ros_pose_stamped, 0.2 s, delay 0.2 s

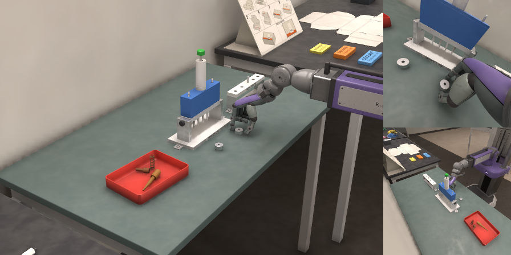R 664 158 16, -3 25 -97, 99 11 0, 18, tips 15 23 122, 15 77 123, 6 36 87, -8 31 78, -18 32 70. Base. Camera -222 1408 824, 58 -67 -47, -75 -66 0
pose: {position: {x: 0.6642, y: 0.1577, z: 0.0164}, orientation: {x: -0.662, y: -0.738, z: -0.084, w: 0.096}}
gripper: {position: 0.0182}
thumb: {thumb_x: 0.0150, thumb_y: 0.0232, thumb_z: 0.1219}
index: {index_x: 0.0153, index_y: 0.0769, index_z: 0.1233}
middle: {middle_x: 0.0063, middle_y: 0.0360, middle_z: 0.0866}
ring: {ring_x: -0.0082, ring_y: 0.0313, ring_z: 0.0782}
little: {little_x: -0.0181, little_y: 0.0321, little_z: 0.0702}
base: {forward: 0.0000, left: 0.0000, turn_left: 0.000}

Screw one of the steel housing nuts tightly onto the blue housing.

gripper: {position: 0.0068}
thumb: {thumb_x: 0.0150, thumb_y: 0.0289, thumb_z: 0.1219}
index: {index_x: 0.0153, index_y: 0.0657, index_z: 0.1223}
middle: {middle_x: 0.0062, middle_y: 0.0360, middle_z: 0.0867}
ring: {ring_x: -0.0082, ring_y: 0.0310, ring_z: 0.0771}
little: {little_x: -0.0178, little_y: 0.0321, little_z: 0.0706}
base: {forward: 0.0001, left: -0.0001, turn_left: 0.000}
